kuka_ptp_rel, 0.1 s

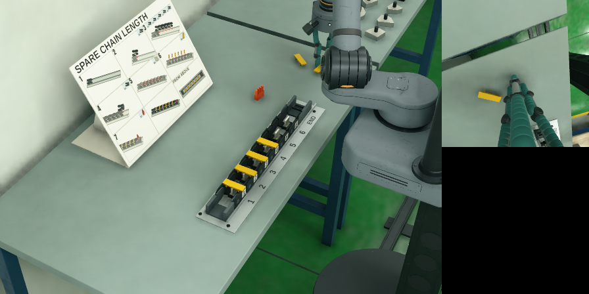R joints -15 78 40 101 -12 44 -7, 391 -301 18, 0 -1 -100, -92 -40 0, 21. Torso joints 717. Base. Camera -219 1397 1272, 37 -65 -67, -87 -49 0

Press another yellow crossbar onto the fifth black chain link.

PTP_REL {A1 0.25, A2 -0.27, A3 -0.98, A4 0.04, A5 -0.30, A6 1.10, A7 -0.55}
GRIP(12.3)
